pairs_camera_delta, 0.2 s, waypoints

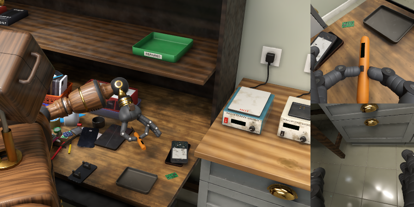R 315 605 1116, 6 19 98, 95 28 -12, 126, tips 0 -75 145, 23 74 147, 0 74 147, -23 74 147. L -61 142 1577, 37 91 -22, -92 33 -20, 10, tips 0 17 129, 23 -78 145, 0 -10 131, -23 -78 145. Camera 1746, 1 -86 -51

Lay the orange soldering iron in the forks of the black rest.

R: position x=+0 y=+0 z=+0 | L: position x=-3 y=+3 z=-5 rotation rx=+0.2 ry=+0.4 rz=+1.4 grip=-10 thumb thumb_x=+0 thumb_y=-9 thumb_z=-5 index index_x=+0 index_y=+0 index_z=+0 middle middle_x=+0 middle_y=+14 middle_z=-9 ring ring_x=+0 ring_y=+0 ring_z=+0
